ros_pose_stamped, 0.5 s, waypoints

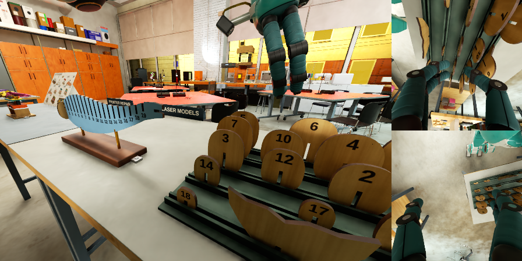R 292 -329 1333, 0 0 -100, 0 100 0, 126, tips 0 -75 146, 12 74 147, -12 74 147. L 458 117 1053, 6 -29 -96, 93 36 -5, 26, tips 0 22 146, 12 -21 147, -12 -21 147. Base. Head 41 20. Camera 178 61 1065, 71 62 -34, 66 -75 0
right_pose: {position: {x: 0.2916, y: -0.3287, z: 1.3326}, orientation: {x: 0.000, y: 1.000, z: -0.001, w: 0.002}}
right_gripper: {position: 0.1261}
right_thumb: {thumb_x: 0.0000, thumb_y: -0.0749, thumb_z: 0.1456}
right_index: {index_x: 0.0115, index_y: 0.0736, index_z: 0.1467}
right_middle: {middle_x: -0.0115, middle_y: 0.0736, middle_z: 0.1467}
left_pose: {position: {x: 0.4581, y: 0.1167, z: 1.0529}, orientation: {x: 0.555, y: 0.818, z: -0.102, w: 0.108}}
left_gripper: {position: 0.0262}
left_thumb: {thumb_x: 0.0000, thumb_y: 0.0225, thumb_z: 0.1459}
left_index: {index_x: 0.0115, index_y: -0.0210, index_z: 0.1469}
left_middle: {middle_x: -0.0115, middle_y: -0.0207, middle_z: 0.1465}
base: {forward: 0.0000, left: 0.0000, turn_left: 0.000}
head: {pan: 0.719, tilt: 0.349}

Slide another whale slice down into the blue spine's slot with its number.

right_pose: {position: {x: 0.2915, y: -0.3287, z: 1.3326}, orientation: {x: 0.000, y: 1.000, z: -0.001, w: 0.002}}
left_pose: {position: {x: 0.4913, y: -0.0015, z: 1.0086}, orientation: {x: 0.624, y: 0.767, z: -0.108, w: 0.100}}
left_gripper: {position: 0.0259}
left_thumb: {thumb_x: 0.0000, thumb_y: 0.0224, thumb_z: 0.1459}
left_index: {index_x: 0.0115, index_y: -0.0206, index_z: 0.1468}
left_middle: {middle_x: -0.0115, middle_y: -0.0209, middle_z: 0.1465}
head: {pan: 0.718, tilt: 0.349}
